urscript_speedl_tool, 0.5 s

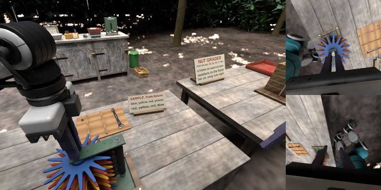R 300 270 166, -49 87 -9, 18 0 -98, 50. L -174 305 205, 0 100 0, -20 0 98, 12. Base. Camera 533, 0 55 83, 100 0 0

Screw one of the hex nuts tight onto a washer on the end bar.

speedl(in_tool([0.000, 0.000, 0.000, 0.00, 0.00, 0.00]), a=5) # right
rq_move(155) # right
speedl(in_tool([0.000, 0.000, 0.000, 0.00, 0.00, 0.03]), a=5) # left
rq_move(201) # left
set_base([0.000, 0.000, 0.000])
